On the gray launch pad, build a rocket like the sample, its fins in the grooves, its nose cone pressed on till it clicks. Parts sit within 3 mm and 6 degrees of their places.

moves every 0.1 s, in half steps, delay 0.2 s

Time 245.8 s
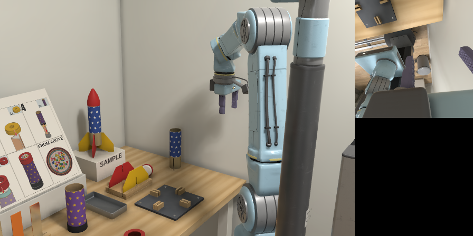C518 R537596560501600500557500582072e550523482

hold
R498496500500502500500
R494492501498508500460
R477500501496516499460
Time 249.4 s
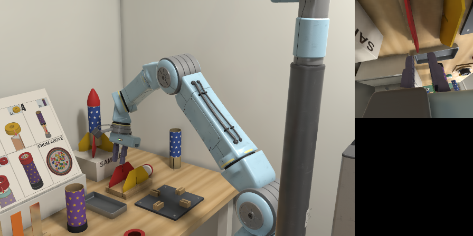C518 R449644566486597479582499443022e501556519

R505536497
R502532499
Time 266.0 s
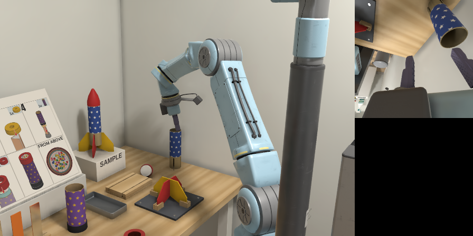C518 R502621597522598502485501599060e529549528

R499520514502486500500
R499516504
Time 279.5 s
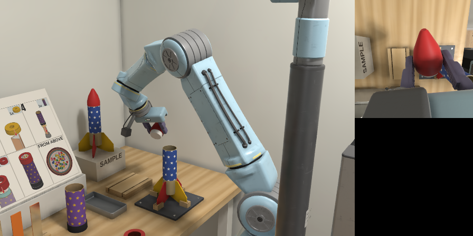C518 R481614568538580546588484455043e505536485

R516494473532510485500
R519494472532510485500
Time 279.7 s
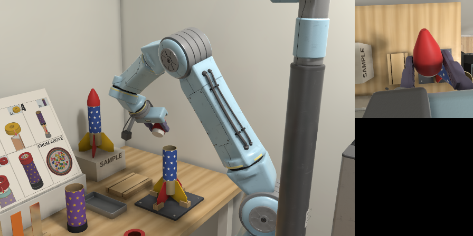C518 R483613566543574552586484451043e503536480

R519496472530510484500
R517496471530510484500
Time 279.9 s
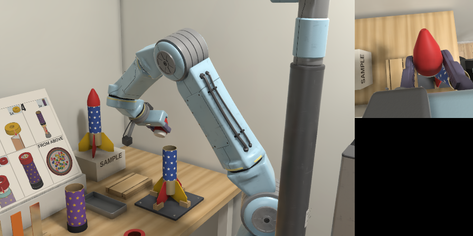C518 R485612563549564559583486447043e501537475

R517496471532510485500
R515494471533508483500
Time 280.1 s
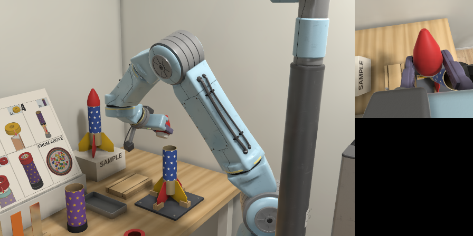C518 R486611559555554564581487442043e497538470

R515494471532508485500
R517494469532510485500
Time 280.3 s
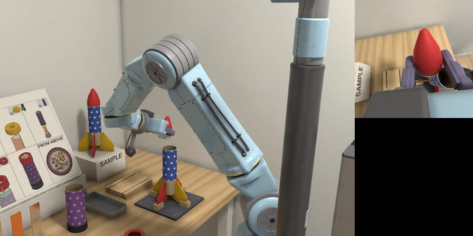C518 R488611556560542568578490438043e494541466

R517494469532510485500
R513494472530508486500
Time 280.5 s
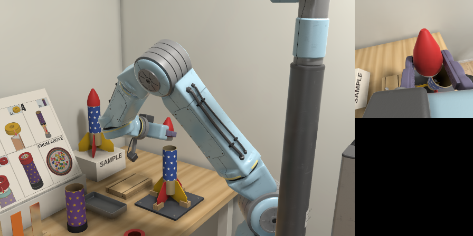C518 R490610553564530571576494435043e489544461

R509496479521506490500
R507498485514506493500
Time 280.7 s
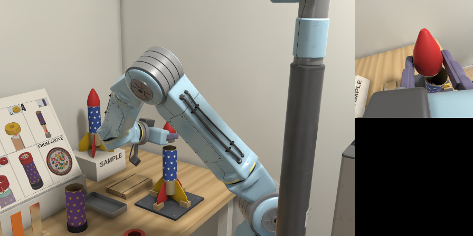C518 R492609550567518572573497432043e485548457

R504498493
hold
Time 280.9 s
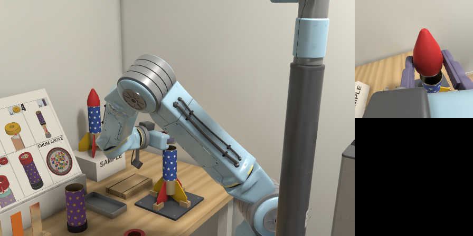C518 R492609547569511571572500430044e483550455

R502500500500500500500
hold
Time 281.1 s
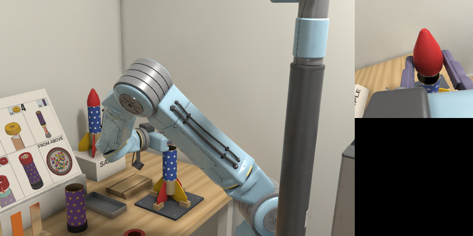C518 R493609547570509571571500430044e483550455

R500502500
R496510501
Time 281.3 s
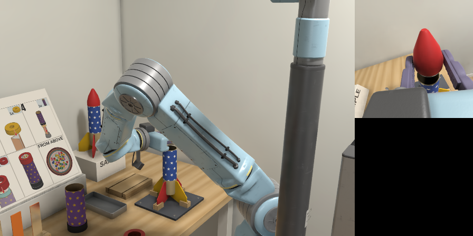C518 R493609547570508571571501430044e483550455

R494518501500500498500
R496522501
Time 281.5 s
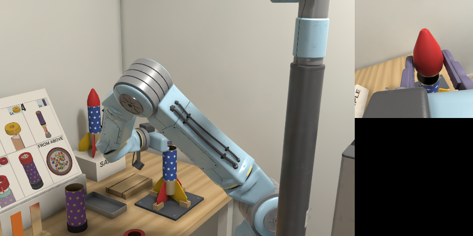C518 R493609547570508571571501430044e482551455

R498524500
R500522500
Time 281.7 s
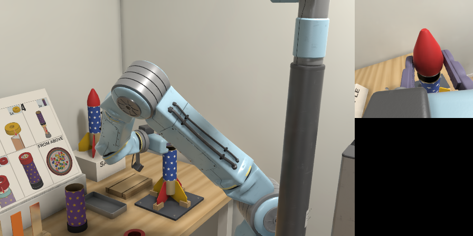C518 R492611547570508571571500430044e480553455

R500518500
R500514500
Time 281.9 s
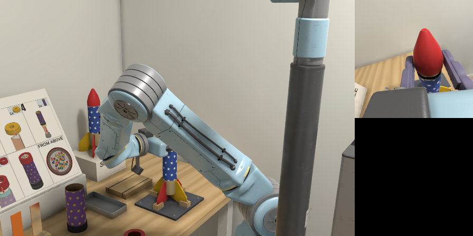C518 R492614547570508571571500430044e479554456

R500512500
hold
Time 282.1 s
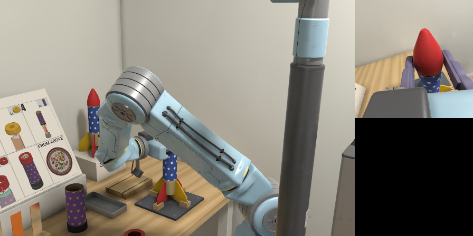C518 R492616547570508571571500430044e478555456

hold
hold
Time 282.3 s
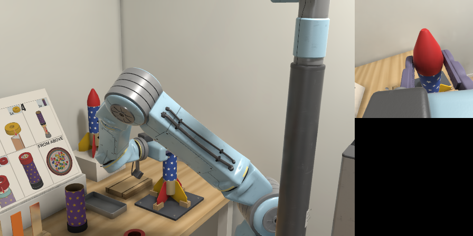C518 R492616547570507571571500430044e477556456

R500504500
R500500500
R500496502
R500494502
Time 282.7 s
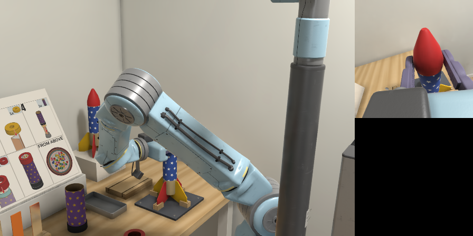C518 R492616547570507571571500430044e478555456

hold
hold
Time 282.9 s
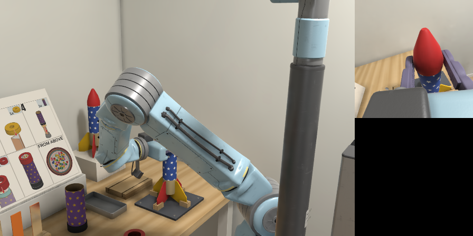C518 R492616547570508571571500429044e478555456

hold
R500504500
R500508500500498500513
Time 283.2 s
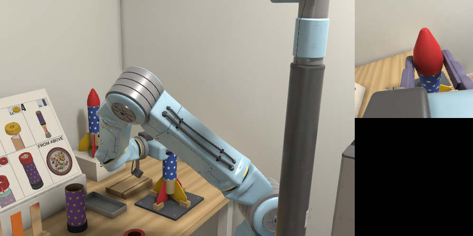C518 R492615547570508571571500430044e478555456

hold
R500502498500500500500
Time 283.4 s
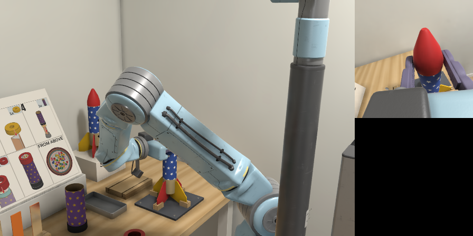C518 R492616547570508571571500430044e478555456

hold
R500500500
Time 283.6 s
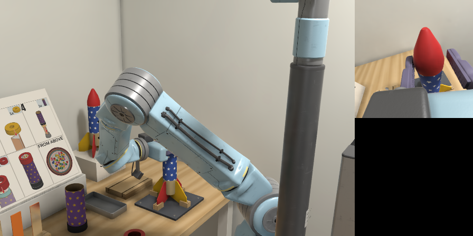C518 R492616547570508571571500430057e478555456

hold
hold
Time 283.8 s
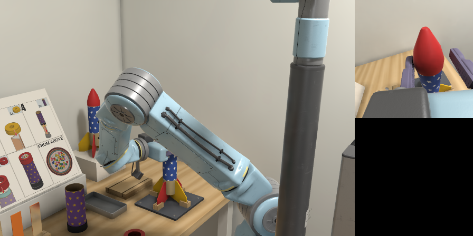C518 R492617547570508571571500430057e478555456

R489496495
R476492486500500500515
R461482473
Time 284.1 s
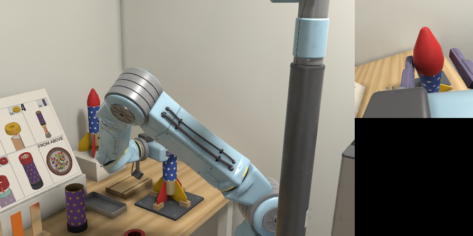C518 R491616547570508571571500430057e478555456

R450470458
R447462453
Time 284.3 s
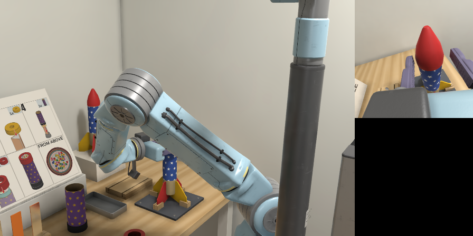C518 R487614544570508571571500430067e478555453

R451460454
R467466466
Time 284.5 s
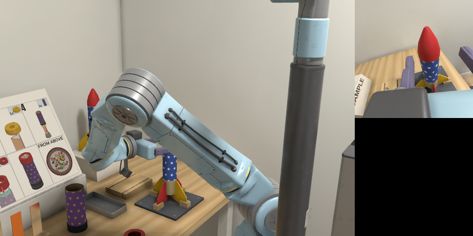C518 R481610539570508571571500430072e480554449

R480478479
R490490491
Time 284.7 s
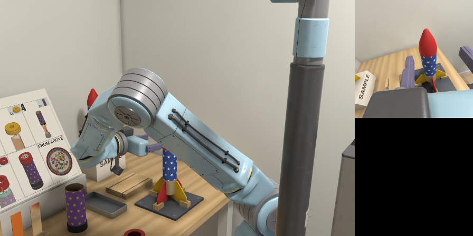C518 R477606534570508571571500430072e481553446

hold
hold
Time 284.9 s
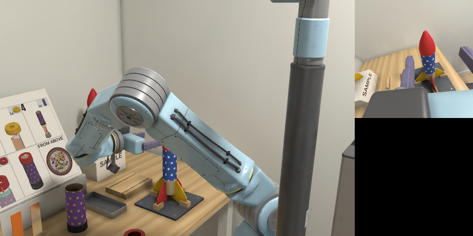C518 R476605533570508571571500430072e482553445

hold
hold
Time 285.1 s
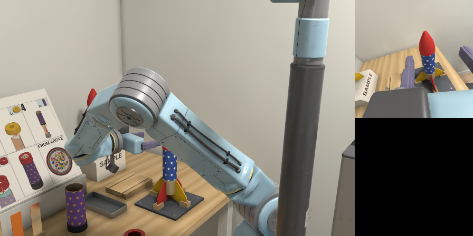C518 R476605533570508571571500430072e482553445

hold
hold
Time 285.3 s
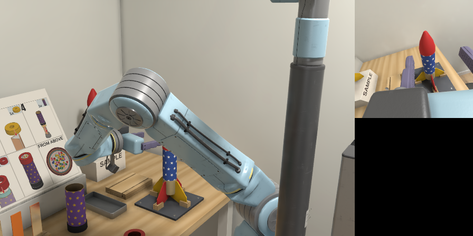C518 R476605533570508571571500430072e482553445

hold
hold
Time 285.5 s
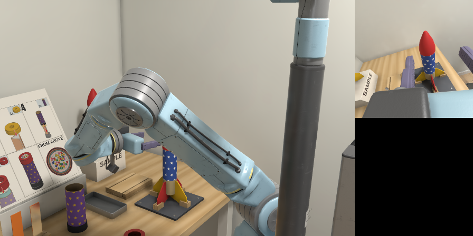C518 R476605533570508571571500430072e482553445

hold
hold
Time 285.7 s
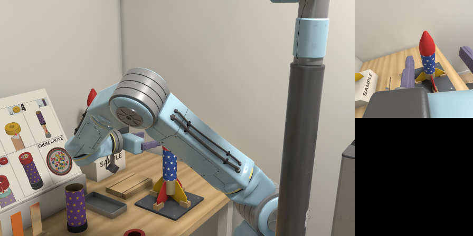C518 R476605533570508571571500430072e482553445

done
